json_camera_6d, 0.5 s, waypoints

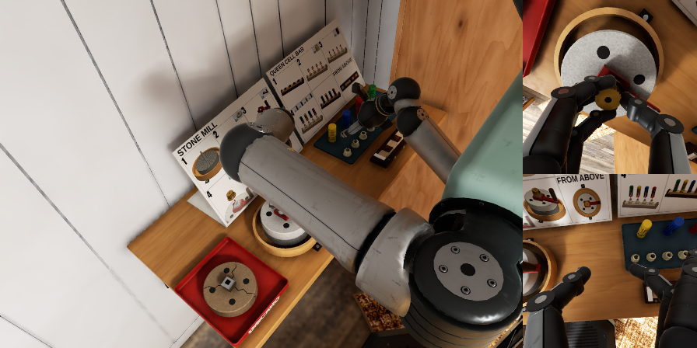R 269 -140 1173, -34 25 91, 66 -62 42, 48, tips 0 -34 145, 23 96 135, 0 32 147, -23 102 129. L 66 83 1136, 14 66 74, 18 -75 63, 26, tips 0 20 144, 23 -2 144, 0 -23 147, -23 3 143. Base. Camera 1038, -13 -66 -74
{"right": {"position": [0.269, -0.140, 1.173], "rotation": [-0.669, -0.741, -0.050, 0.659, -0.623, 0.422], "gripper": 0.048, "thumb": [0.000, -0.034, 0.145], "index": [0.023, 0.096, 0.135], "middle": [0.000, 0.032, 0.147], "ring": [-0.023, 0.102, 0.129]}, "left": {"position": [0.066, 0.083, 1.136], "rotation": [-0.972, -0.045, 0.229, 0.184, -0.753, 0.632], "gripper": 0.026, "thumb": [0.000, 0.020, 0.144], "index": [0.023, -0.002, 0.144], "middle": [0.000, -0.023, 0.147], "ring": [-0.023, 0.003, 0.143]}, "base": [0.000, 0.000, 0.000]}

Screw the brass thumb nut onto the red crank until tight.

{"right": {"position": [0.269, -0.140, 1.172], "rotation": [-0.670, -0.741, -0.050, 0.658, -0.624, 0.421], "gripper": 0.049, "thumb": [0.000, -0.034, 0.145], "index": [0.023, 0.100, 0.131], "middle": [0.000, 0.032, 0.146], "ring": [-0.023, 0.103, 0.130]}, "left": {"position": [0.065, 0.085, 1.135], "rotation": [-0.275, -0.698, 0.661, 0.952, -0.293, 0.087], "gripper": 0.011, "thumb": [0.000, 0.007, 0.139], "index": [0.023, -0.003, 0.144], "middle": [0.000, -0.011, 0.143], "ring": [-0.023, 0.003, 0.143]}, "base": [0.000, 0.000, 0.000]}
